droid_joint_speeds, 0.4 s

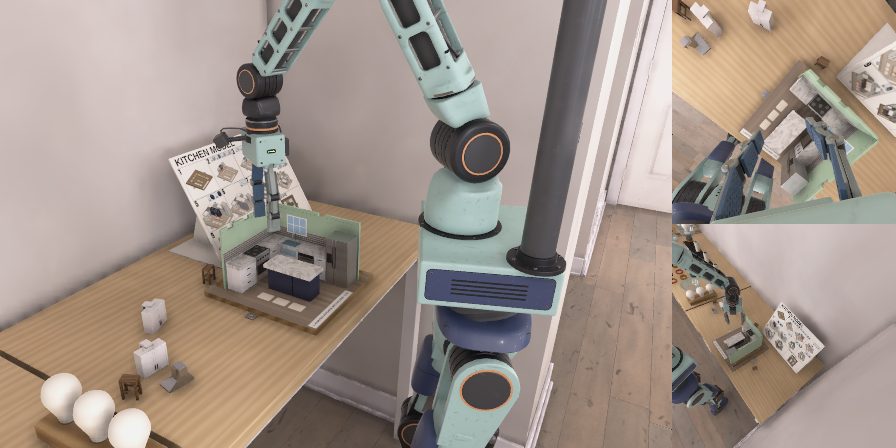R joints -21 24 -39 121 22 43 112, 422 -87 210, 0 0 -100, 58 -81 0, 74. Torso joints 454. Base. Camera 125 918 662, 13 -90 -41, -99 -15 1

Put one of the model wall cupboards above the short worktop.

[-0.06, 0.15, 0.46, -0.29, -0.17, 0.03, -0.83, 0.46, 0.000, 0.000, 0.000, 0.000]
